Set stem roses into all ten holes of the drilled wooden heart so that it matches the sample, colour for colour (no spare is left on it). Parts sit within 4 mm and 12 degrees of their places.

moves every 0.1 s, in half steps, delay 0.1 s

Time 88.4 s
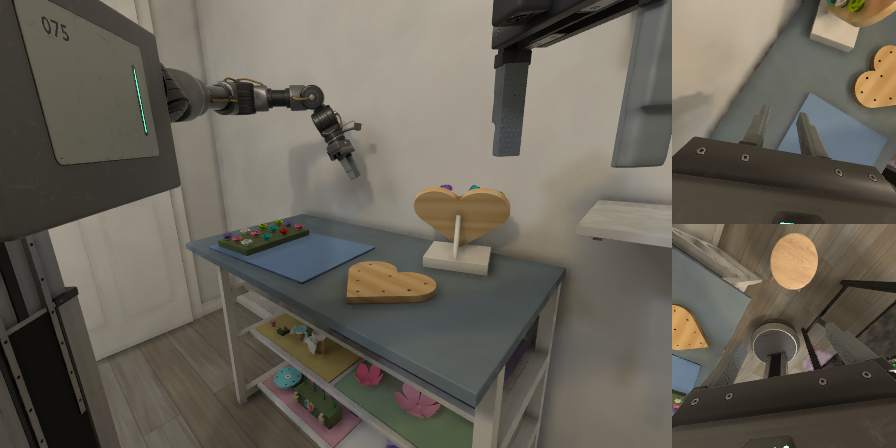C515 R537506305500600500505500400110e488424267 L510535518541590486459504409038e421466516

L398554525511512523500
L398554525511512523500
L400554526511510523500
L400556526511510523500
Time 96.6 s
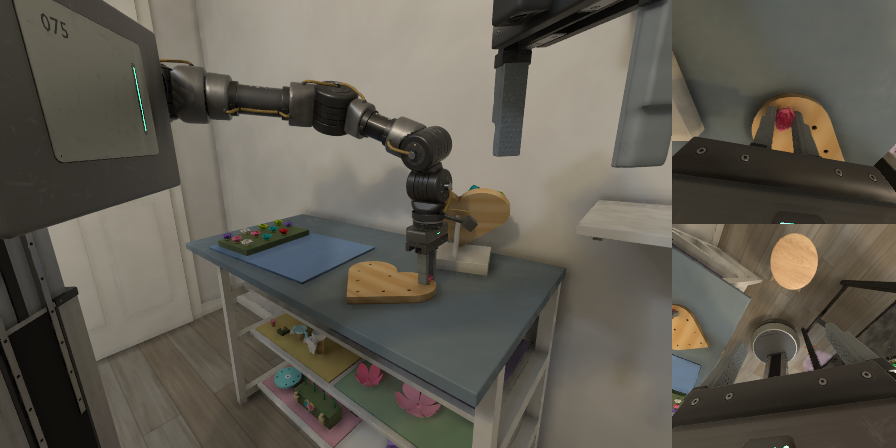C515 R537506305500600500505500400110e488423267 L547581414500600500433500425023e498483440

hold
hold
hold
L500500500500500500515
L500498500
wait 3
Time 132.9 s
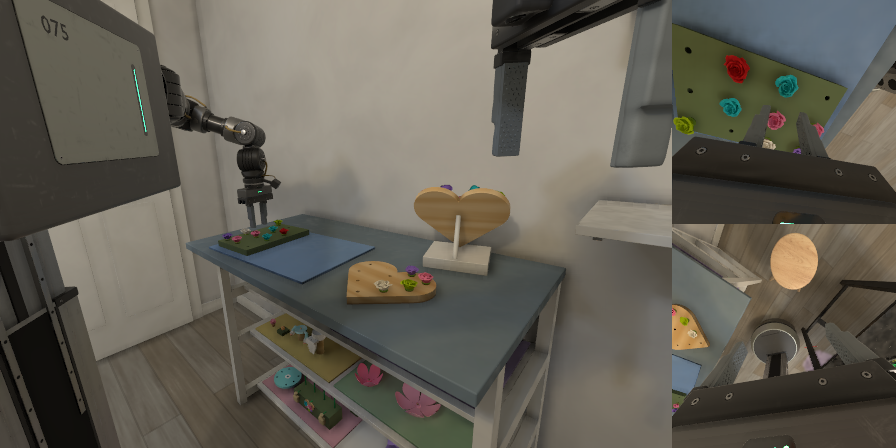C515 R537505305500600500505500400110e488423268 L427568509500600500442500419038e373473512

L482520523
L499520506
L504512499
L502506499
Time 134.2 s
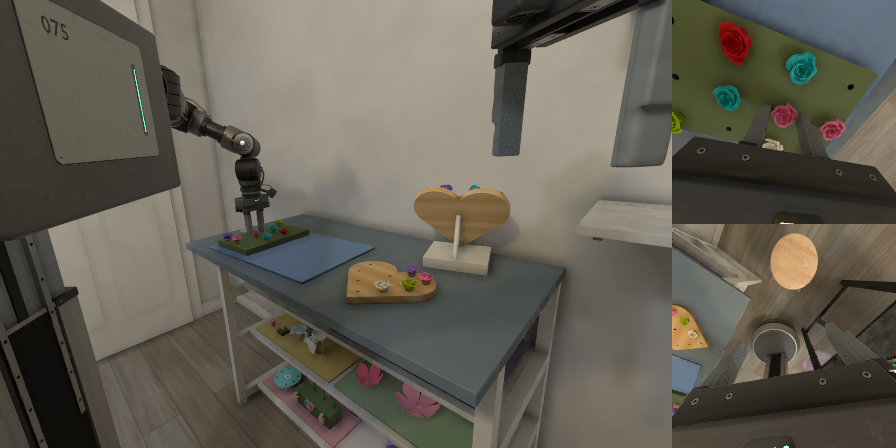C515 R537506305500600500505500400110e488423268 L425577512500600500442500419036e374474512

L500510500
hold
hold
hold
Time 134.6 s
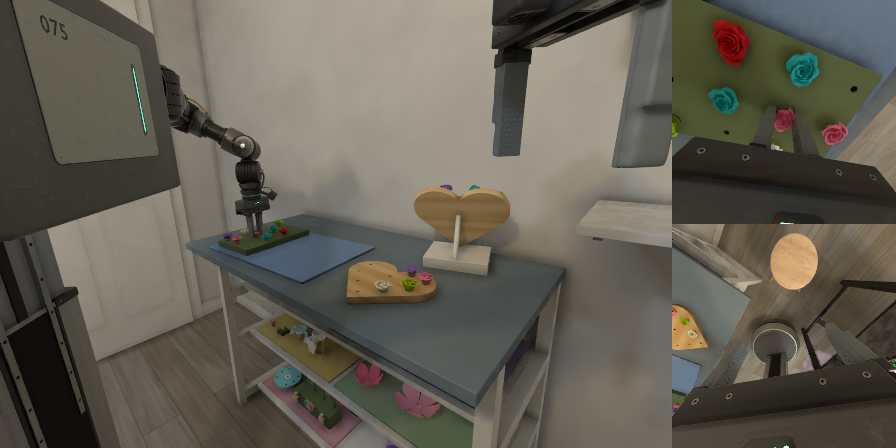C515 R537506305500600500504500400110e488423268 L425578512500600500442500419024e375474513

hold
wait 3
L500496500
L500488500e493506496
L498470500
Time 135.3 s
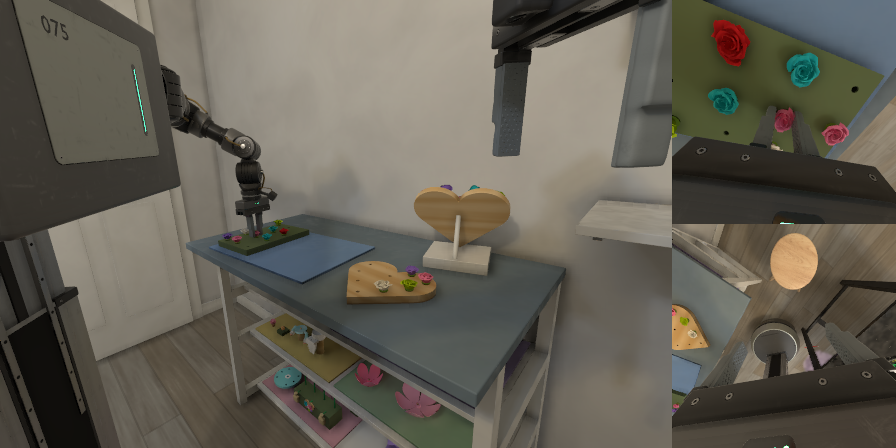C515 R537506305500600500504500400110e488423268 L425578512500600500442500419024e374475512

L503454497
L519450482
L541454466500502500500
Re500500502 L566466448e565488521
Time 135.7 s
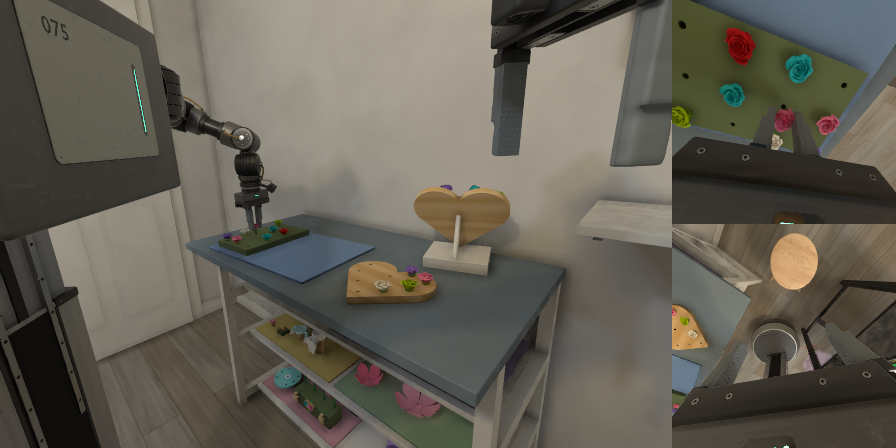C515 R537505305500600500505500400110e488423268 L427569510500600500442500419023e374473512

Re503506497 L581476433500504500500
L590484422
L592488423500504500500
L592490423
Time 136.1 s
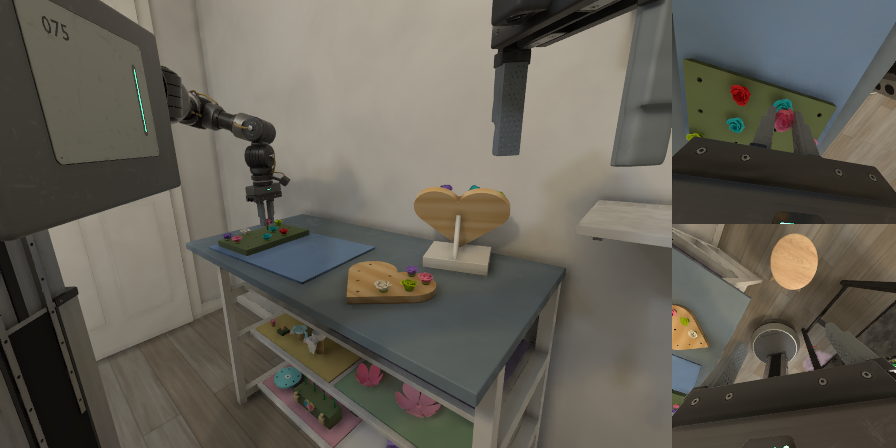C515 R537506305500600500504500400110e488424267 L443565497500600500440500420023e394474517

L590494422
L590496422498502500500
L589496424500504500500
L592496423500504500500e635506476
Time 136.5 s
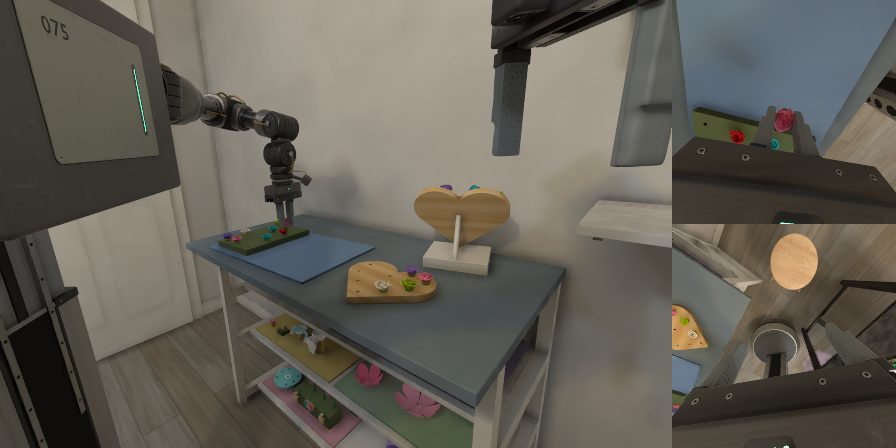C515 R537506305500600500505500400110e488424267 L461563481500600500438500421023e420477516

L592498421500504500500e637490466
L592498421e633474457
Re500502500 L592500423500502500500e630464446
L592500423500504500500e624464436
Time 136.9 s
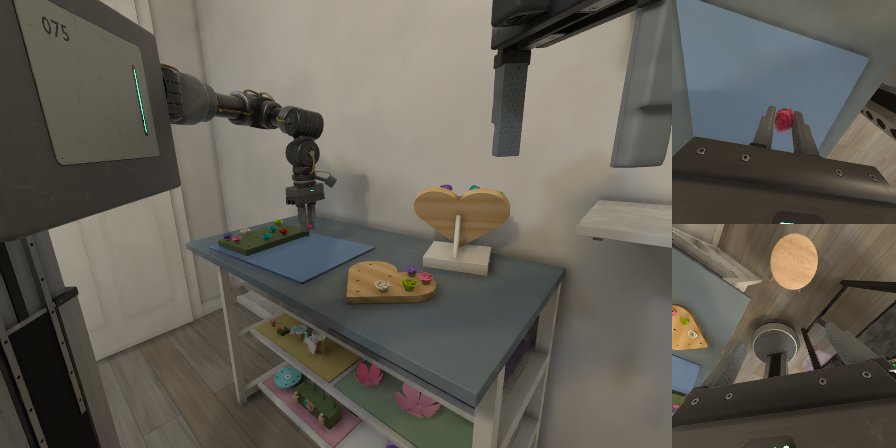C515 R537506305500600500504500400110e488424267 L480563466500600500437500423023e448473508

L589502424e610476435
L590502422498504500500
L589504424
L589504424
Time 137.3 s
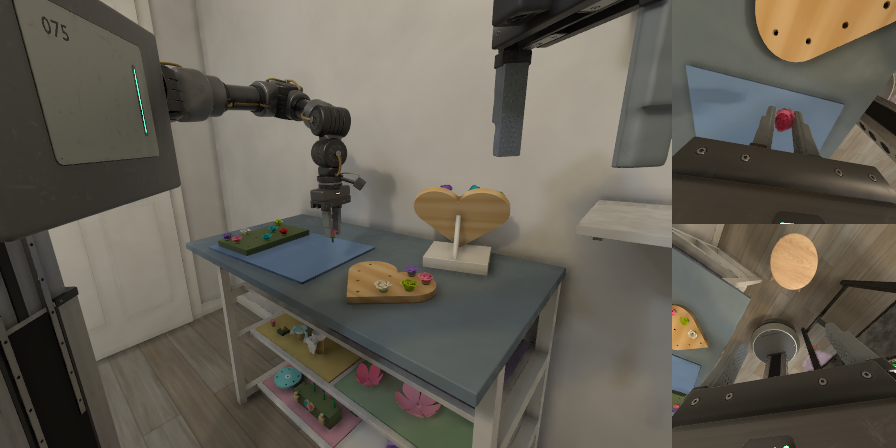C515 R537506305500600500504500400110e488424267 L498564451500600500435500424023e469470494

L589506424500504498500
L592508423
L588510424500504500500e570504412
L575512435e556502419
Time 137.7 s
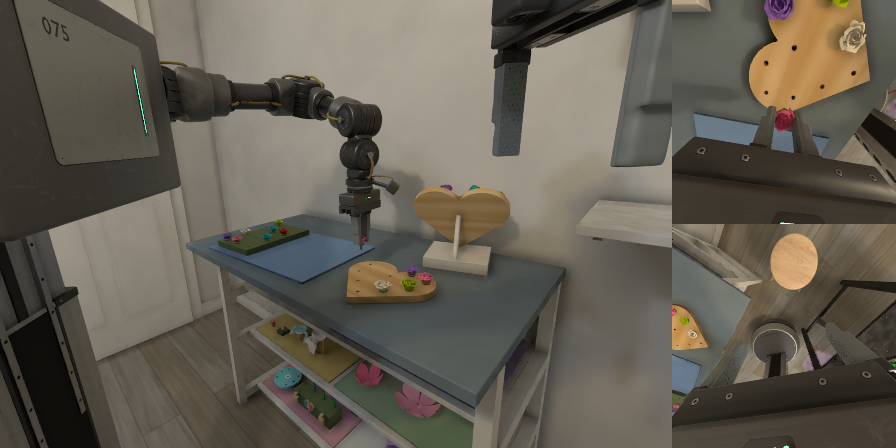C515 R537506305500600500504500400110e488424267 L516565436500600500433500425023e484472477

L561514449e543508432
L538520468
L522520485
L507518497
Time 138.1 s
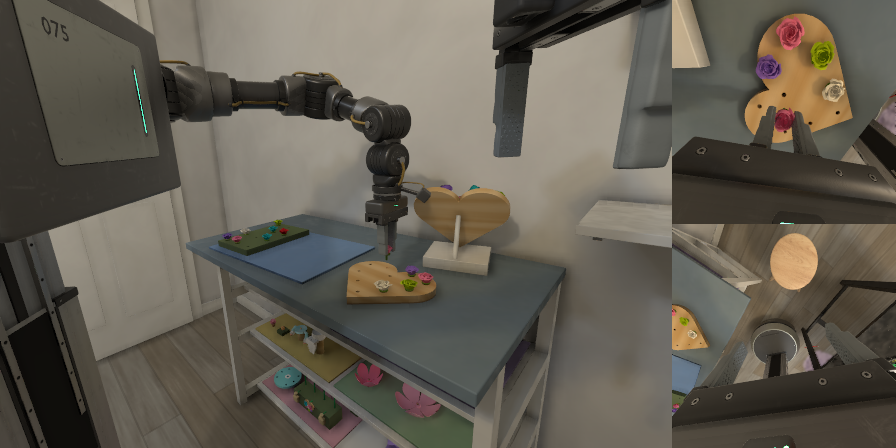C515 R537506305500600500504500400110e488424267 L527568426499600500433500426023e490474466

L504510499
hold
hold
hold
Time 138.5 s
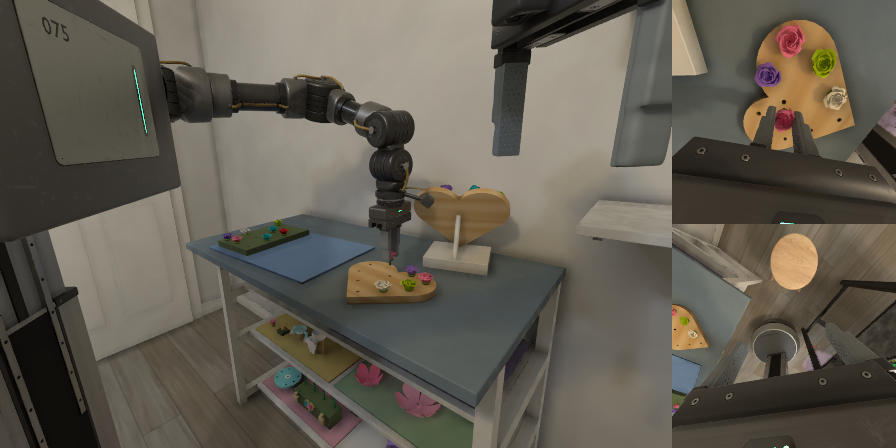C515 R537506305500600500505500400110e488424267 L528570426500600500433500426023e490475465

hold
L500514500
L500528500
L498538500
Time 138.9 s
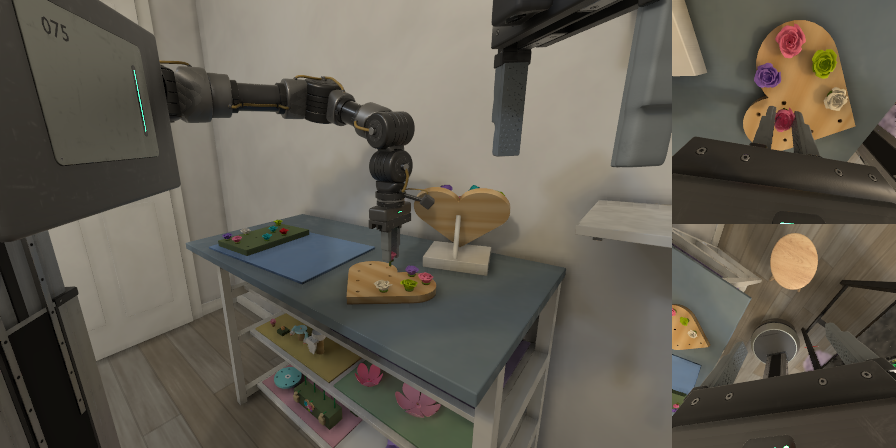C515 R537506305500600500504500400110e488424267 L528573426500600500433500426023e491477465

L500534500
L500530500
L500524500
L500518500
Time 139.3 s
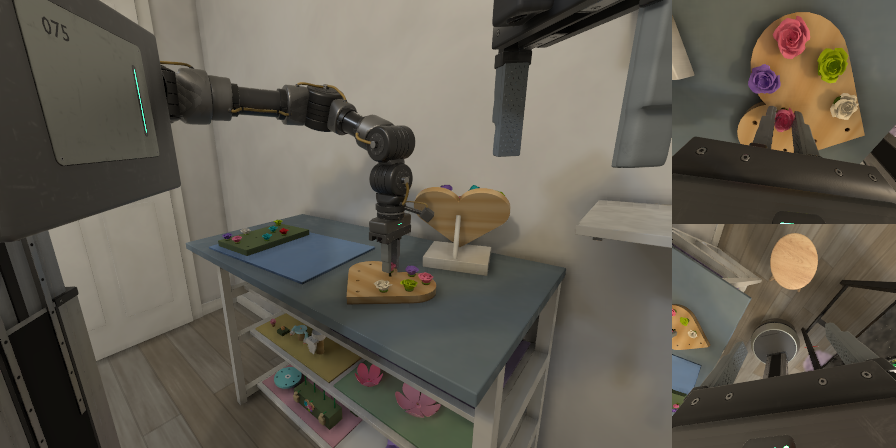C515 R537506305500600500504500400110e488424267 L528579426500600500433500426023e491481464

L500512500
L500506500
hold
hold
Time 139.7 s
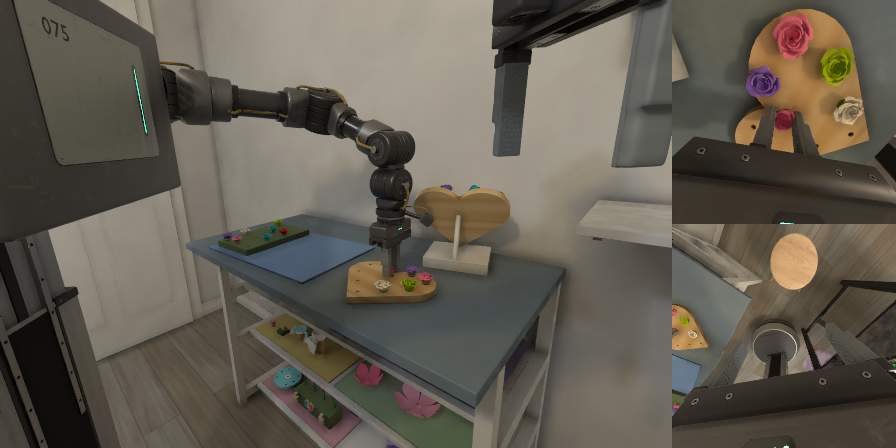C515 R537506305500600500504500400110e488424267 L528581426500600500433500426023e491482464

L498500500500500500515
hold
hold
L500498500
L500496500
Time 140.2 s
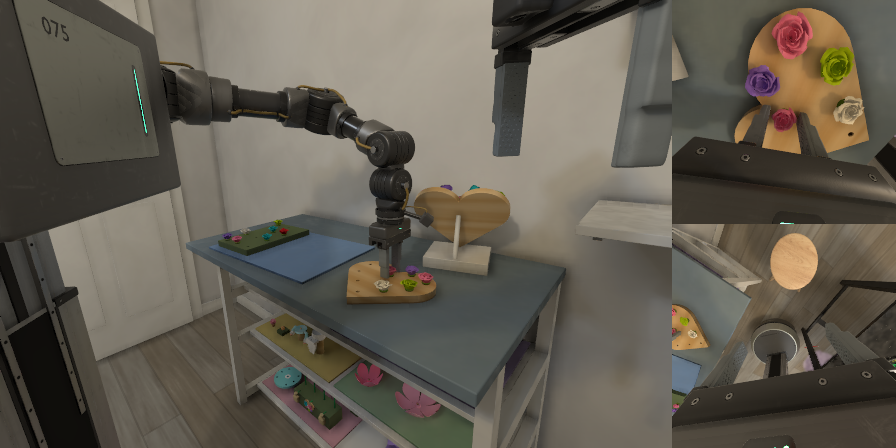C515 R537506305500600500504500400110e488424267 L528581426500600500433500426038e491482464

L500494500
L500484500
L500470500
L490460508
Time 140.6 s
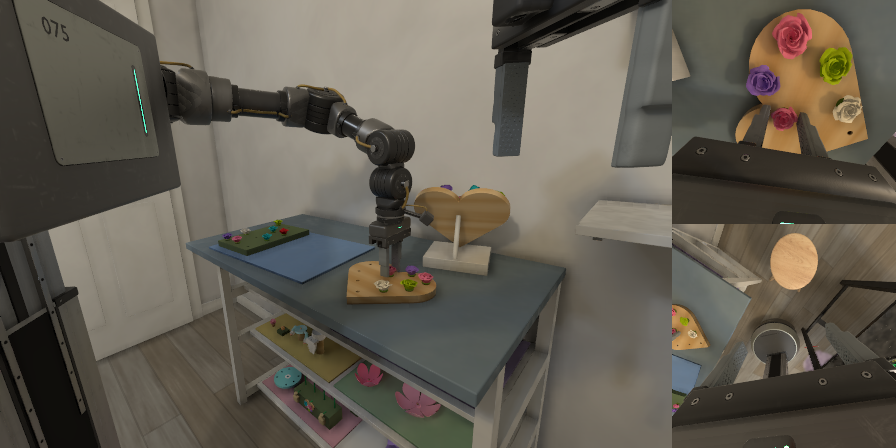C515 R537506305500600500504500400110e488424267 L528579426500600500433500426038e491480464

L472458522
L449462544500498500500e469468561
Re500500500 L429470559500496500500e453472579
L413478572500496500500e440480591
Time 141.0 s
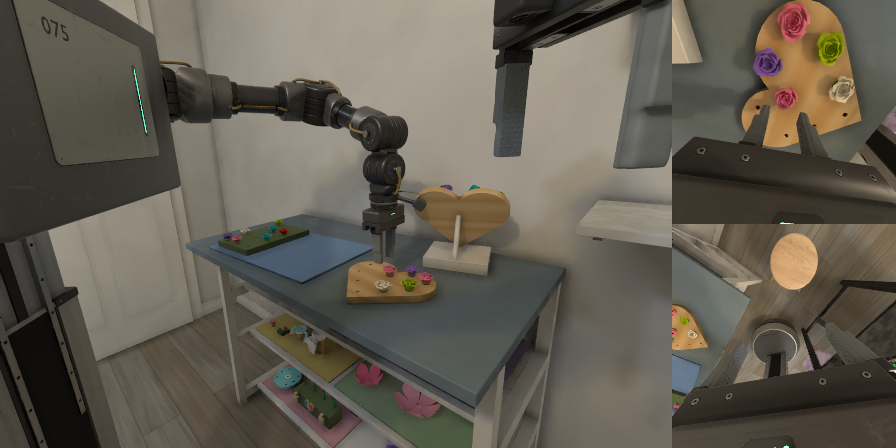C515 R537506305500600500504500400110e488424267 L521571431500600500433500425038e485474475

L409484575500496500500e431488593
L408488577e424490589
L409490573500498502500
L409492573500496502500
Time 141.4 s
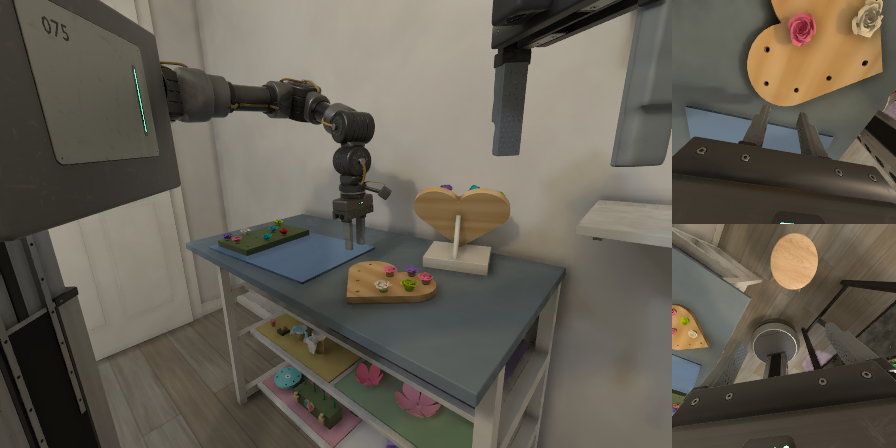C515 R537506305500600500505500400110e488424267 L503568446501600500435500424038e470472493

L409494575
L408496577500496500500
L409498575
L409498575
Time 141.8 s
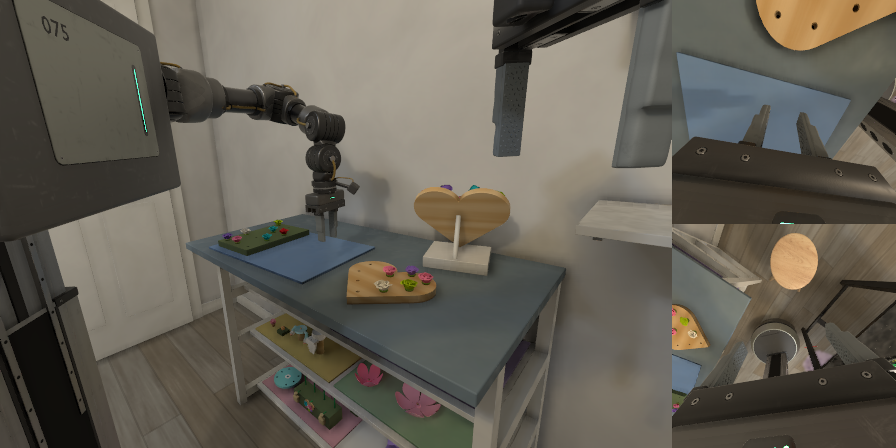C515 R537506305500600500504500400110e488424267 L485567461501600500437500422038e449473507

L409500575502496500500
L411500576
L409500575500496502500
L409502575
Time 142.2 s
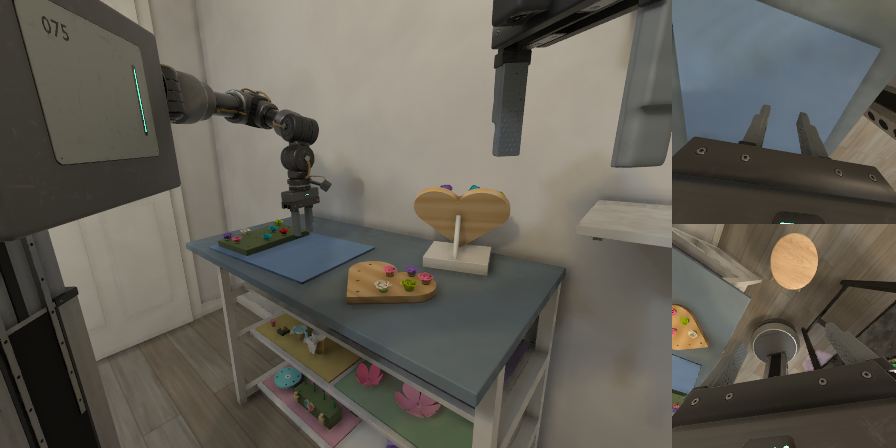C515 R537506305500600500504500400110e488424267 L467567476501600500439501421038e424475516

L409502575500496500500
L409504575
L409506575500496500500
L414508568
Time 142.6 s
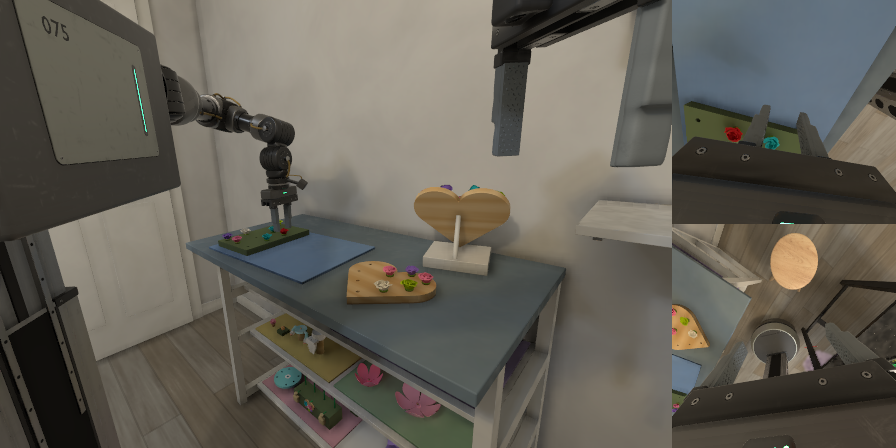C515 R537506305500600500505500400110e488424267 L449567491501600500440500420038e395477517

L429510559502498500500e411494485
L454514541
L479520522
L499518506
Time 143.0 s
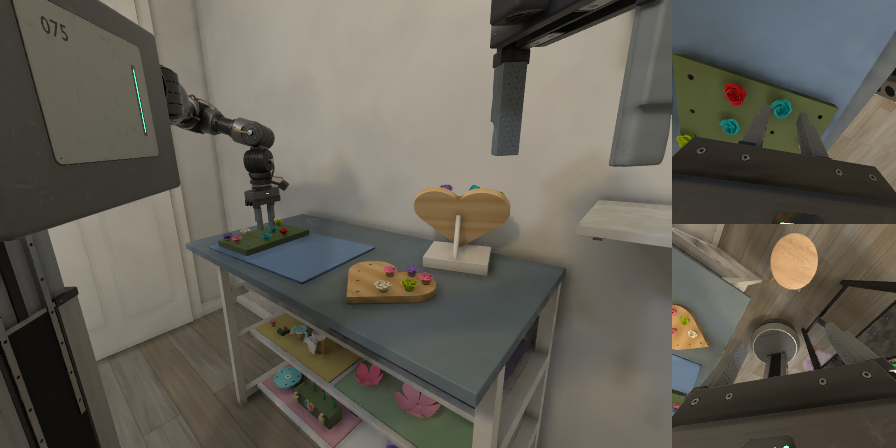C515 R537505305500600500504500400110e488424267 L436570502500600500441500419038e382476515

L504512499
L503506497
L500502498
hold
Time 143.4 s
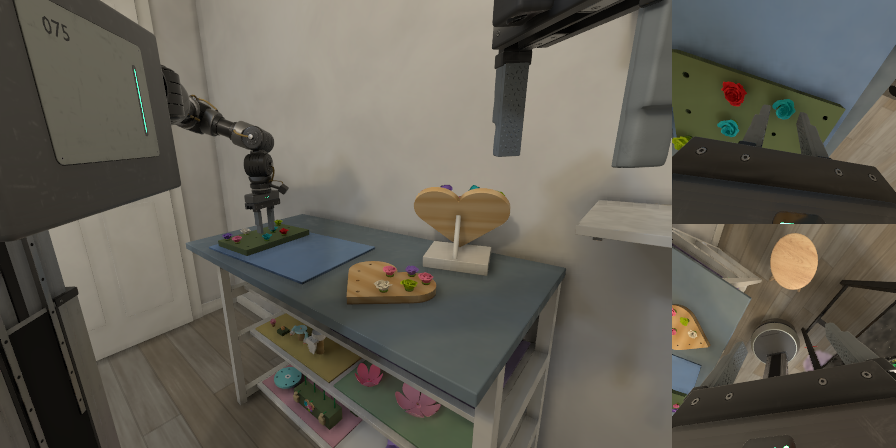C515 R537506305500600500504500400110e488424267 L436572502500600500441500419038e384476515

hold
hold
L500512500
L500526500
L500530500
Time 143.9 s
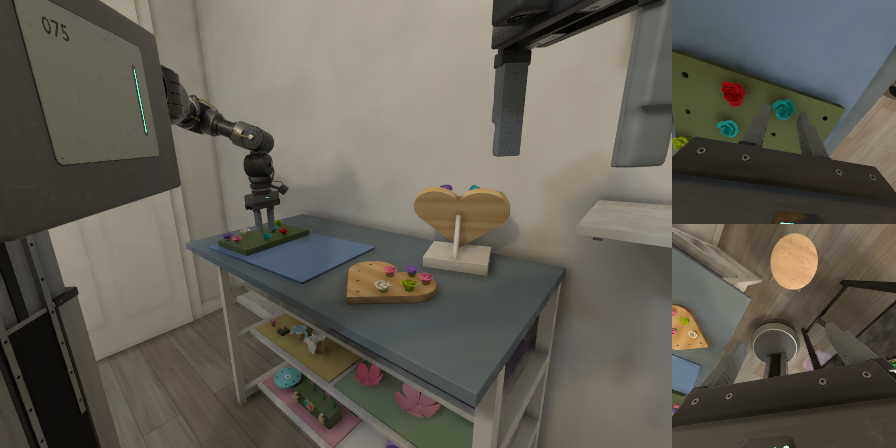C515 R537506305500600500505500400110e488424267 L436573502500600500441500419038e385476515

L502526500500500500484
L500518500
L499510498
L500504498
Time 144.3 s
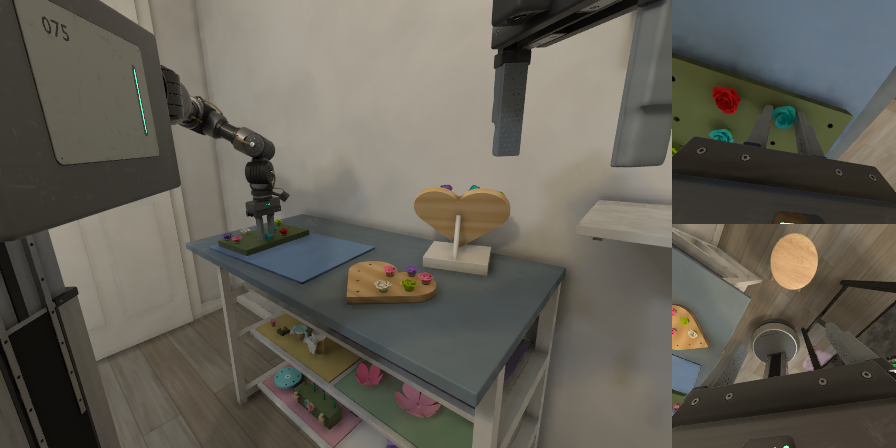C515 R537506305500600500505500400110e488424267 L437578502500600500441500419027e387476516

hold
L500504500
hold
hold
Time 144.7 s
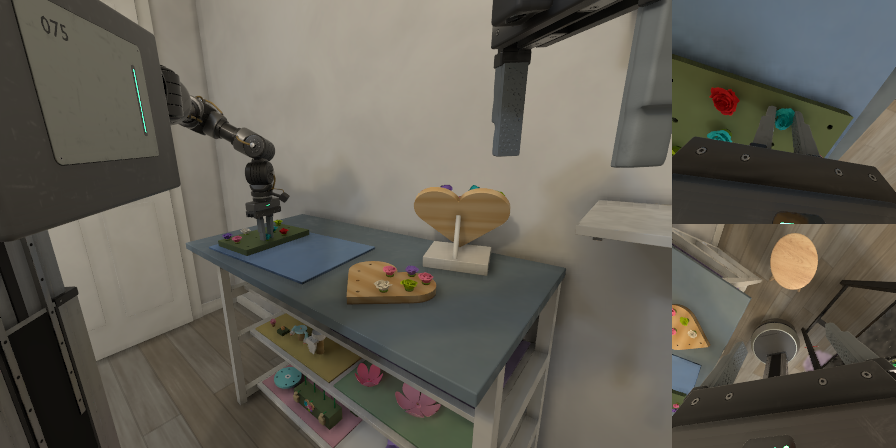C515 R537506305500600500505500400110e488424267 L437578502500600500441500419023e387476516

hold
hold
L500496500
L500488500
L500470500
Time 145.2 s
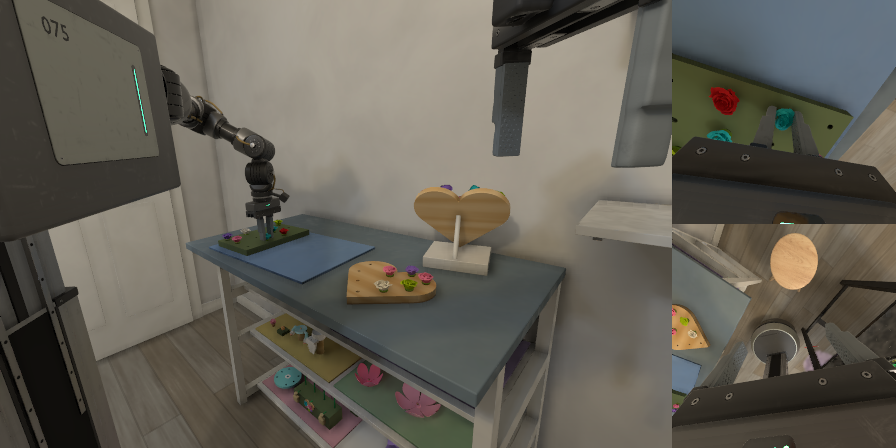C515 R537506305500600500504500400110e488424267 L437578502500600500441500419023e387476516

L503454497
L515448481
L530454460500502500500
L548464435
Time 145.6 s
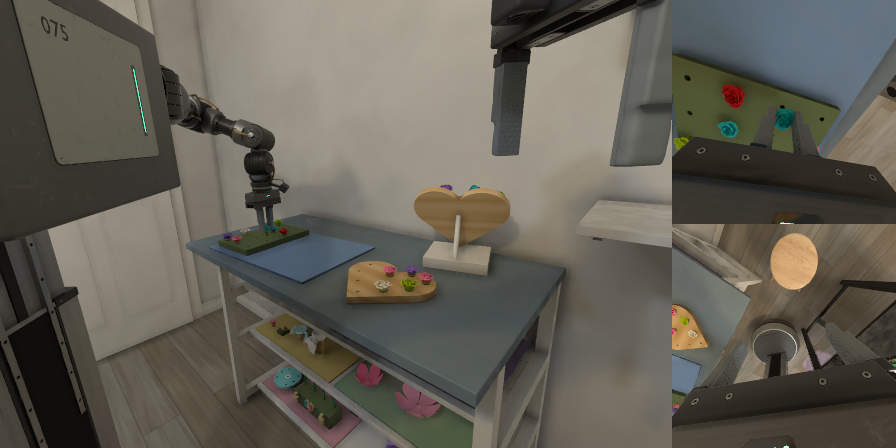C515 R537505305500600500504500400110e488424267 L439568498500600500441500419023e387475516

L560476419500502500500
L568484409500504500500
L569488405
L567490407500504502500
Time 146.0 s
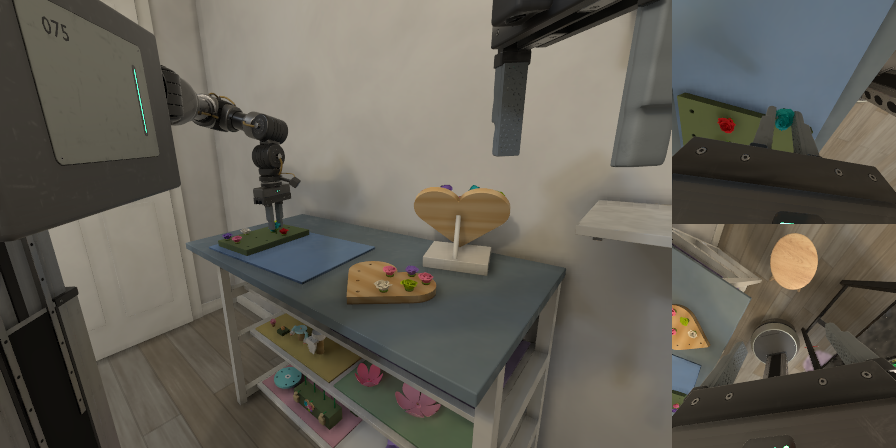C515 R537506305500600500504500400110e488424267 L452564481501600500439501421023e409476518

L567492407
L567496407498502500500e645496468
L569498405498502500500e647478458
Re500500500 L569496407500504500500e647466442
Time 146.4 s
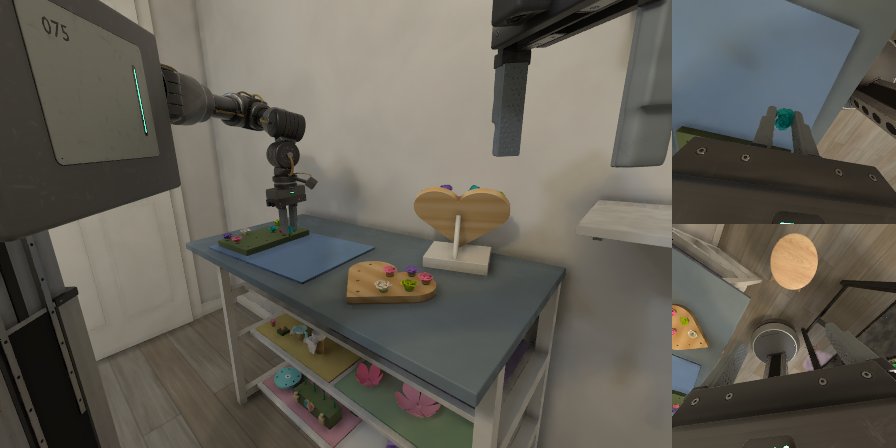C515 R537506305500600500505500400110e488424267 L466563462500600500438500422023e438475512

L568496409500504500500e637472431
L566500409e622486428
L567502407498504500500e611492421
L566502409
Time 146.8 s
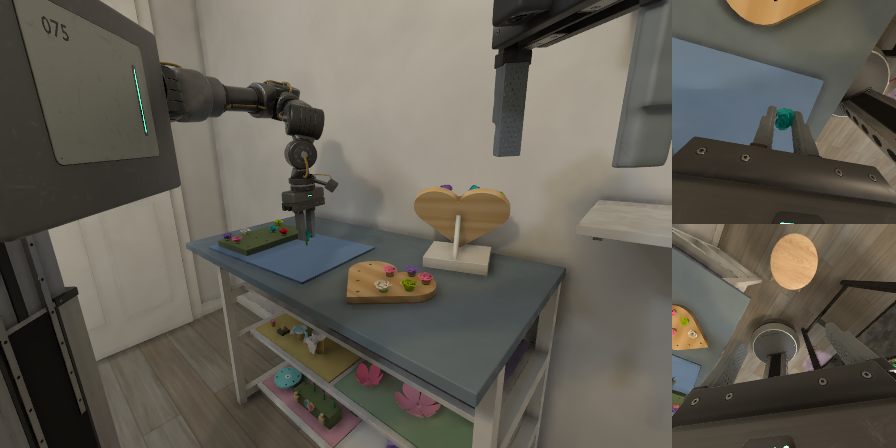C515 R537506305500600500504500400110e488424267 L479563444500600500436500423023e464471498

L569502407500504500500
L567504407
L567506407500504500500
L568508409
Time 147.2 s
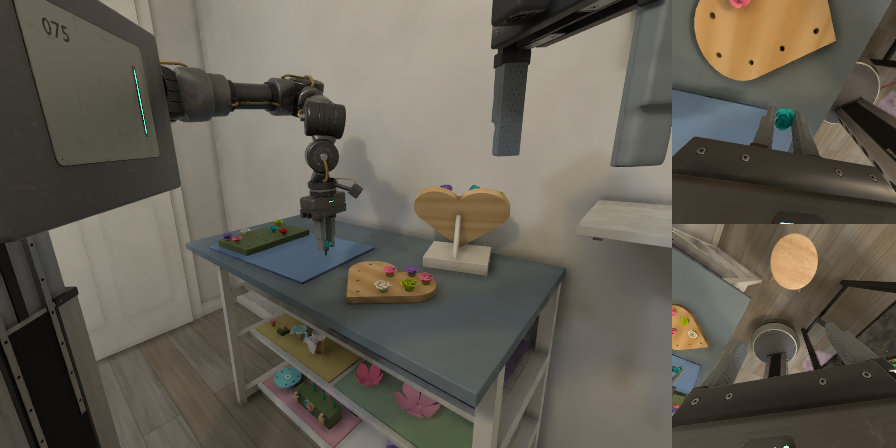C515 R537506305500600500504500400110e488424267 L493564426499600500434500425023e482471480

L566512411499504498500
L557512423e545504422
L545516439
L529520462500500500500
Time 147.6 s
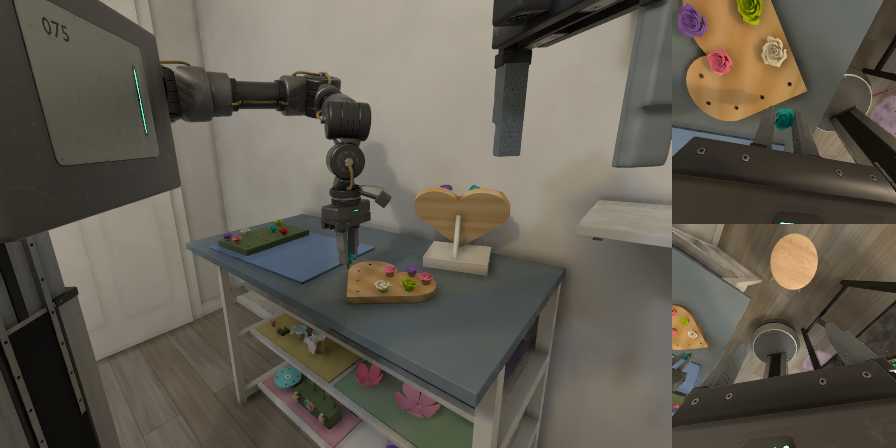C515 R537506305500600500505500400110e488424267 L505567410500600500433500426023e491473463

L515522481
L507516496
hold
L500504500
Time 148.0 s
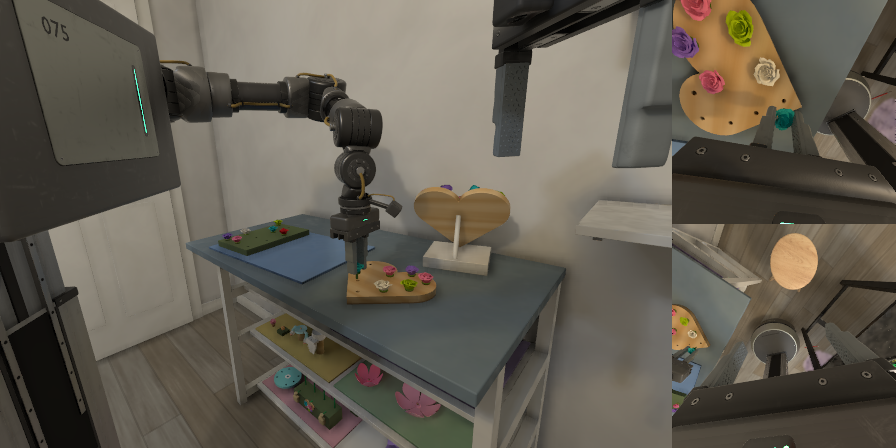C515 R537506305500600500505500400110e488424267 L507570408500600500433500426023e493475460

hold
hold
hold
hold
L502514500
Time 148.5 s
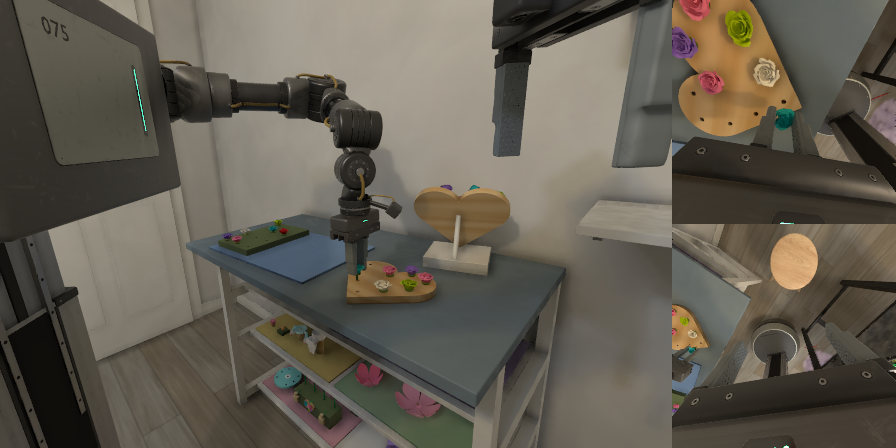C515 R537506305500600500504500400110e488424267 L507570407500600500433500426023e493476460

L502528500
L500536500
L500534500
L500530500
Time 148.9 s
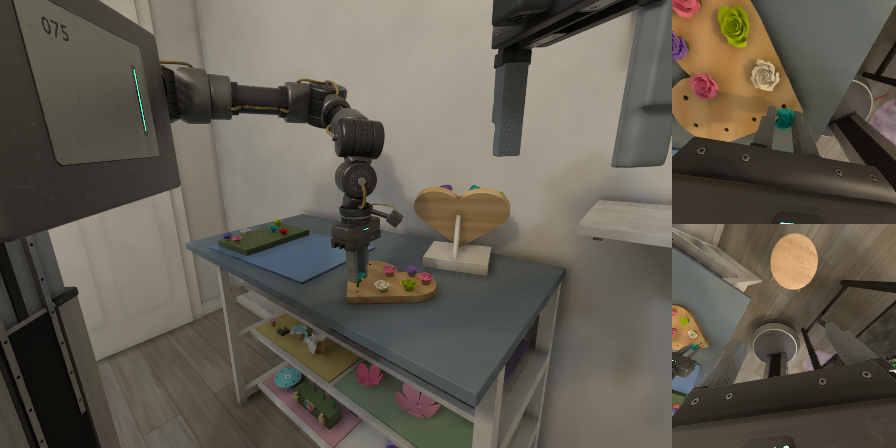C515 R537506305500600500504500400110e488424267 L507576407500600500433500426023e493480459

L500526500
L500518500
L500512500
L500506500
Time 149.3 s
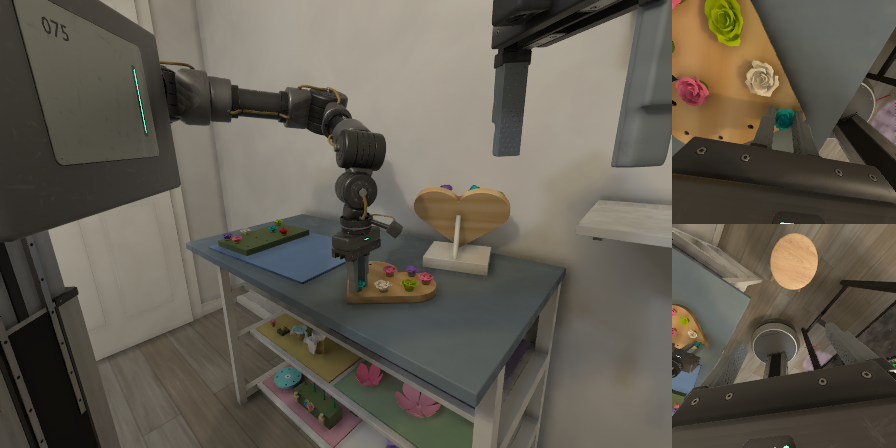C515 R537506305500600500504500400110e488424267 L507581407500600500433500426023e493483459

hold
hold
L498500500500500500515
hold
L500498500
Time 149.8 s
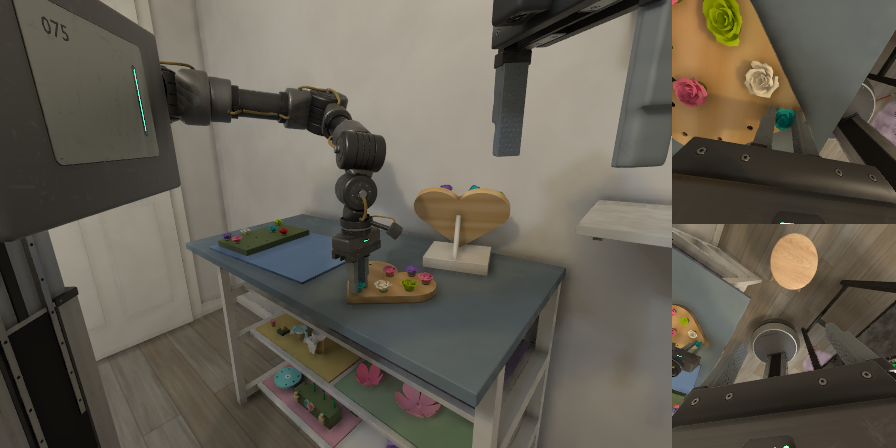C515 R537506305500600500504500400110e488424267 L507581407500600500433500426027e493483459

L500498500
hold
L500496500
L500490500
L500476500
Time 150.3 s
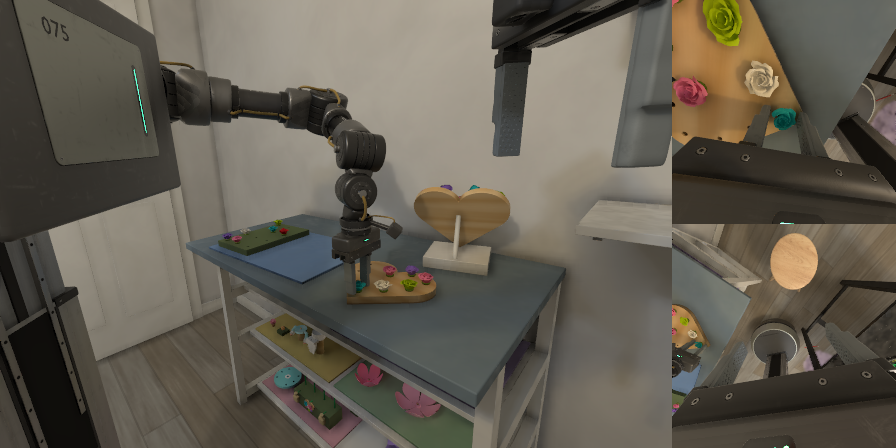C515 R537506305500600500504500400110e488424267 L507580407500600500433500426038e493483459

L497464503
L487460520
L474462541
L462468567500498500500e468468568
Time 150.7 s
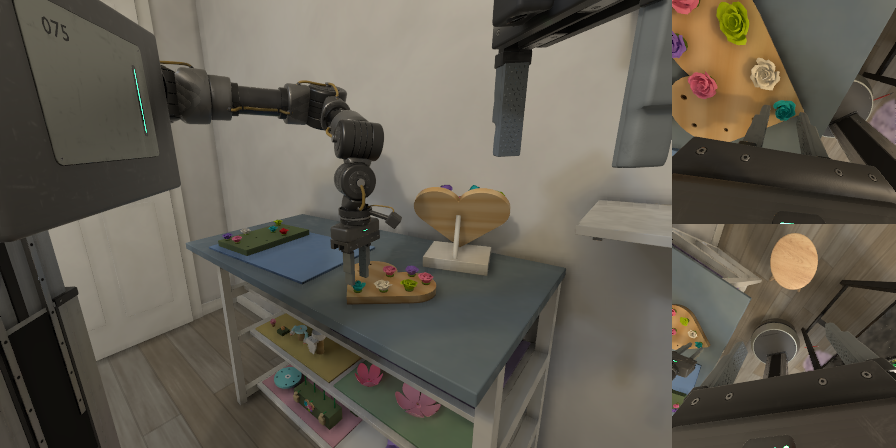C515 R537506305500600500505500400110e488424267 L506574410500600500433500426038e491478464

L449476587
L442484597500496500500
L442486597
L442490597
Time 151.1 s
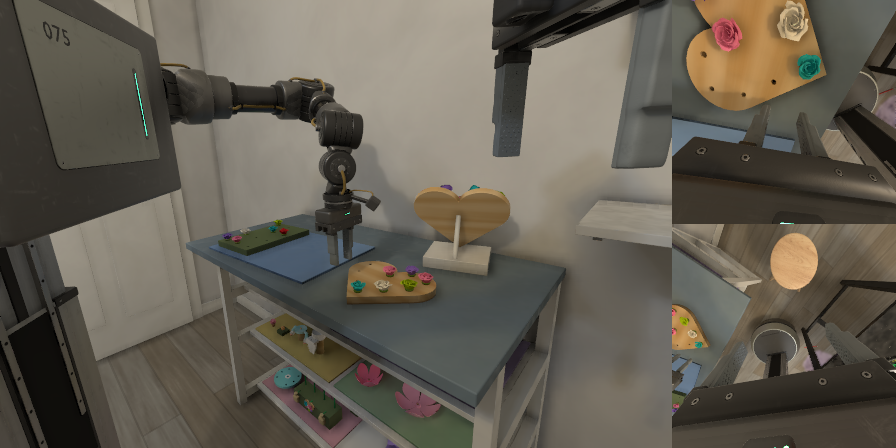C515 R537506305500600500505500400110e488424268 L496569427501600500435500424038e480474482

L440492597500498502500
L440494597e411490584
L442494599500496500500
L442494599
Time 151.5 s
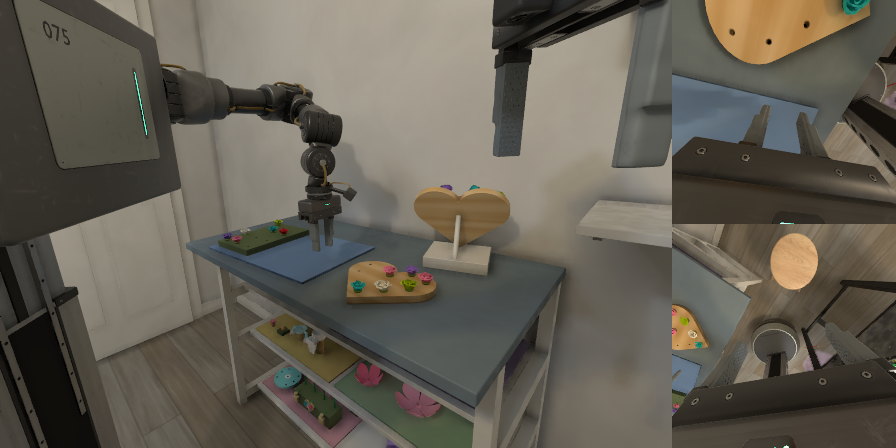C515 R537505305500600500504500400110e488423267 L484567446500600499435500424038e461473499

L440498599502496500500
L441496595
L442498597
L442498597500498500500
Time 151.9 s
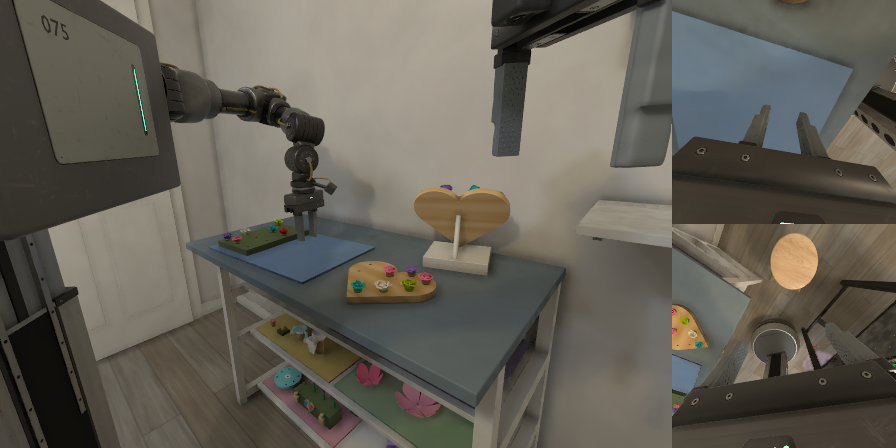C515 R537506305500600500505500400110e488424267 L472567466500600500437500422038e437474512

L442498597500496500500
L442500599
L442500599
L442502597500496500500
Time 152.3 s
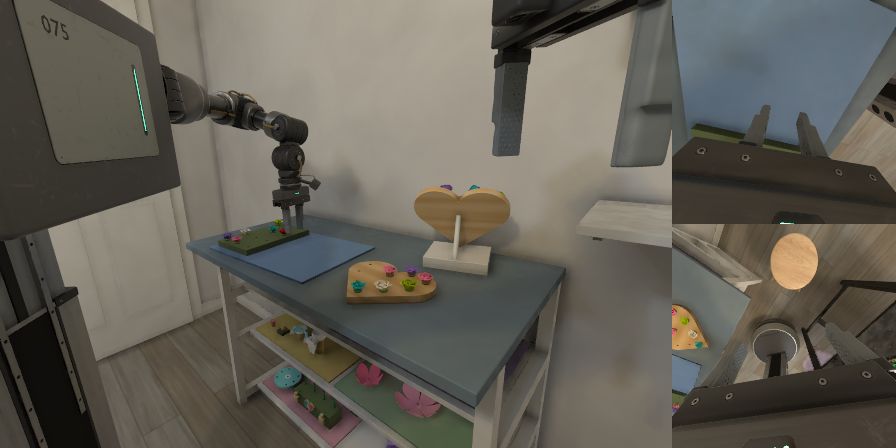C515 R537506305500600500504500400110e488424267 L461567486500600500438500421038e411475517

L443502596
L440504597502496500500
L443502596
L440504597502498500500
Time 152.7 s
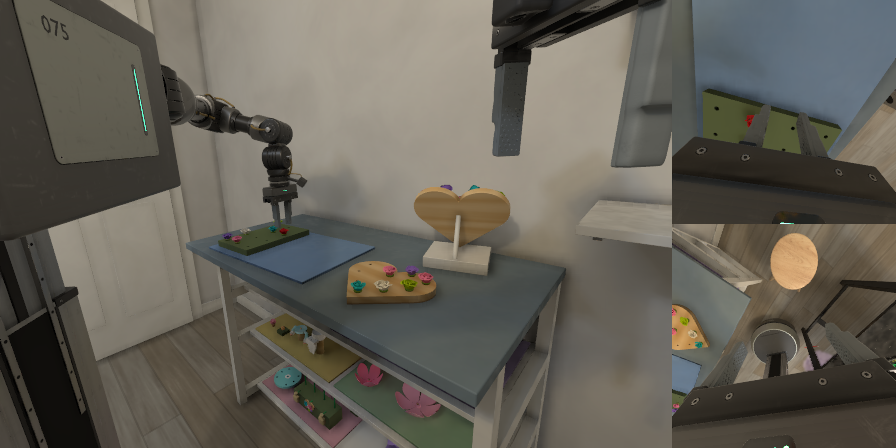C515 R537506305500600500504500400110e488424267 L449567505500600499440500420038e392477517

L443506596
L449508585500498500500
L462510565
L481516539
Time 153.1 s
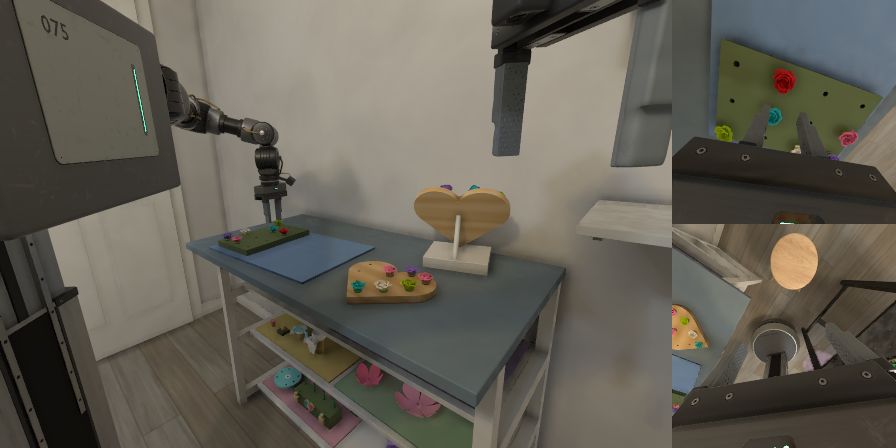C515 R537505305500600500504500400110e488424267 L438568523500600499441499419038e383476515

L496520516502500500500
L506516501
L505508497
hold
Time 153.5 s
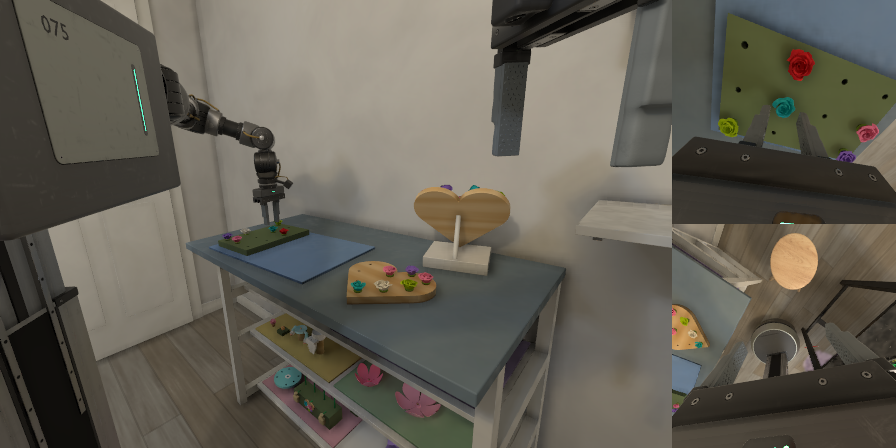C515 R537506305500600500504500400110e488424267 L437572526500600500441500419038e384476515

hold
hold
L500500500
hold
L500508500
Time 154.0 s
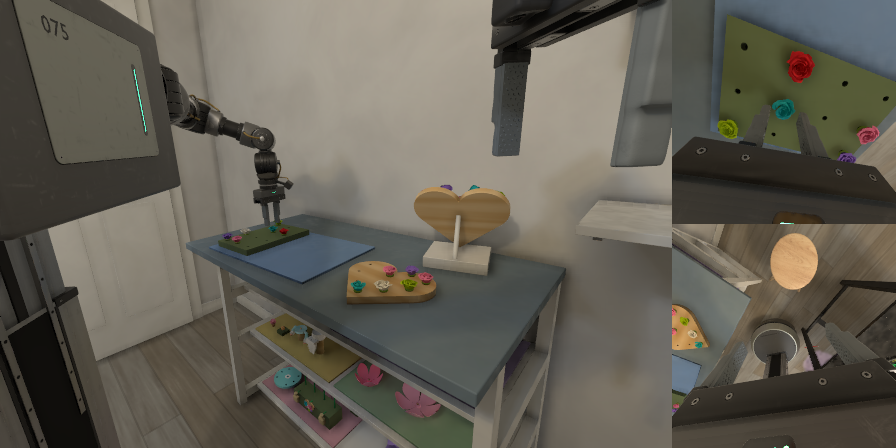C515 R537506305500600500505500400110e488424267 L437572526500600500441500419038e384476515

L500520500
L500528500
L500528500
L500522500500500500485
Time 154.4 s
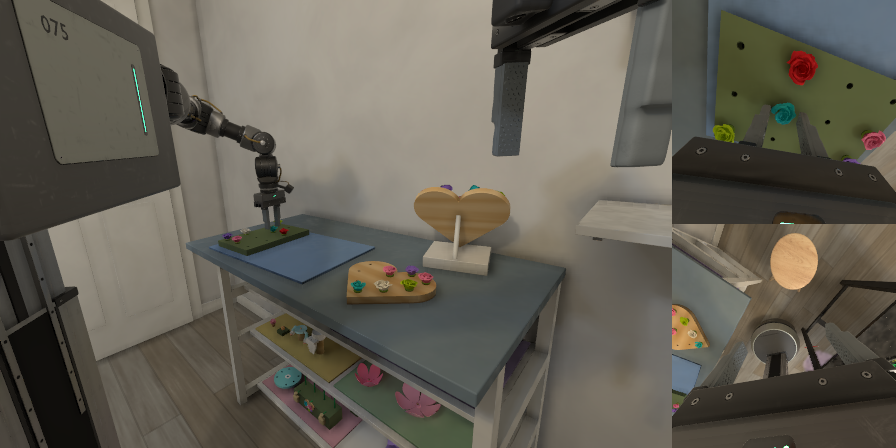C515 R537506305500600500505500400110e488424267 L437577526500600500441500419038e386476516

L500514500
L500506500
hold
hold
